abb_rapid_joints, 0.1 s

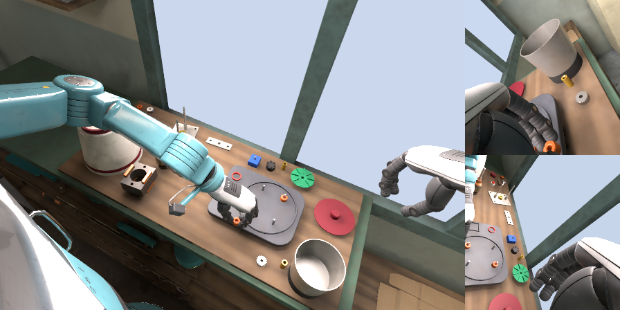R joints 116 64 -98 88 119 -68 -36, 525 -320 295, 0 0 -100, 55 84 0, 23, tips 15 28 124, 24 65 125, 6 66 125. L joints 71 16 -86 104 43 -58 34, 425 -88 73, 3 -4 -100, -53 85 -5, 10, tips 15 -33 125, 24 -58 126, 6 -58 125. Torso joints 296. Base. Camera 165 -236 657, 53 37 -76, 63 -78 7
T_ROB_R: MoveAbsJ [116.5,64.4,-97.9,87.9,118.6,-68.2,-35.6], vmax, fine, tool0;
T_ROB_R: g_MoveTo 22.7;
T_ROB_R: Set_thumb [14.5,27.7,124.1];
T_ROB_R: Set_index [24.3,65.2,125.2];
T_ROB_R: Set_middle [6.4,65.7,125.1];
T_ROB_L: MoveAbsJ [71.2,15.5,-86.3,103.7,43.2,-58.1,34.4], vmax, fine, tool0;
T_ROB_L: g_MoveTo 9.9;
T_ROB_L: Set_thumb [14.8,-33.0,124.5];
T_ROB_L: Set_index [23.8,-57.9,125.7];
T_ROB_L: Set_middle [6.5,-57.9,125.2];
Set_torso [295.7];
Set_base [0.0,0.0,0.0];

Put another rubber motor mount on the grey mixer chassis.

T_ROB_R: Set_thumb [14.5,27.8,124.1];
T_ROB_R: Set_middle [6.5,66.2,125.3];
T_ROB_L: MoveAbsJ [75.8,13.8,-85.1,93.3,52.4,-54.4,26.0], vmax, fine, tool0;
T_ROB_L: g_MoveTo 0.0;
T_ROB_L: Set_thumb [16.8,-47.0,120.5];
T_ROB_L: Set_index [22.3,-50.2,122.9];
T_ROB_L: Set_middle [5.8,-53.4,123.3];
